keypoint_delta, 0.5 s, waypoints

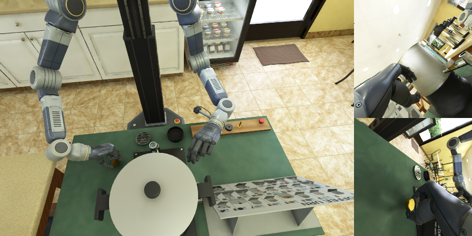R -286 773 321, 39 87 -31, 63 0 77, 17, tips 15 24 124, 15 69 125, 7 44 66, -10 42 59, -21 41 53. L 53 620 271, -32 61 -73, 44 78 45, 35, tips 15 -21 124, 24 -71 126, 7 -72 125, -10 -40 66, -21 -39 60. Base. Camera 807, -1 81 59, 100 2 0

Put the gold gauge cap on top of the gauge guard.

R535408499498501503482501476t501505499i501495499m500500501r500500500l501500499 L500500500503503502499496498t500500500i500500500m500500500r500500499l500500499 B500500500
